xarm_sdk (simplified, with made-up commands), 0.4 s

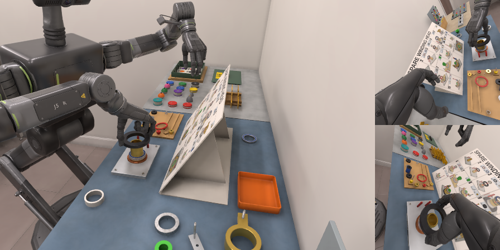R 394 -35 93, 0 0 -100, 35 94 0, 81, tips 15 -1 125, 24 95 126, 6 95 125, -10 42 56, -22 42 51. L 400 304 222, 0 0 -100, -82 57 0, 63, tips 15 -7 124, 24 -85 125, 6 -86 125, -10 -40 66, -22 -39 60. Base. Camera 857 -558 533, -41 77 -50, 87 49 3
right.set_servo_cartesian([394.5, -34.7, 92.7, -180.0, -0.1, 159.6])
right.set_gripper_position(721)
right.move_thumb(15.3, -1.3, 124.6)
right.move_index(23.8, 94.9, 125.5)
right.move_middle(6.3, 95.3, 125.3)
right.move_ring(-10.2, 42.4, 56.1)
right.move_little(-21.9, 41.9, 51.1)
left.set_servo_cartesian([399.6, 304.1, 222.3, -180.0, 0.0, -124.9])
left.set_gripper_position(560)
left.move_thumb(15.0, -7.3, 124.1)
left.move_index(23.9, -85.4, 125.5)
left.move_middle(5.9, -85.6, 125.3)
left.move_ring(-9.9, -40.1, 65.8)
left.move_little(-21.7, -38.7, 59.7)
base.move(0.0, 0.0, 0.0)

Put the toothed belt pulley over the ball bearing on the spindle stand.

right.set_servo_cartesian([394.5, -34.5, 84.2, -180.0, -0.1, 159.5])
right.set_gripper_position(593)
right.move_thumb(15.3, 13.5, 125.5)
right.move_index(23.0, 86.3, 126.5)
right.move_middle(6.3, 87.8, 125.2)
right.move_ring(-10.4, 42.6, 55.9)
right.move_little(-21.4, 41.5, 51.0)
left.set_gripper_position(563)
left.move_thumb(14.8, -7.3, 124.1)
left.move_index(23.9, -85.6, 125.5)
left.move_middle(5.8, -85.8, 125.3)
left.move_ring(-9.9, -40.0, 65.7)
left.move_little(-21.4, -38.7, 59.7)
base.move(0.1, -0.1, 0.0)
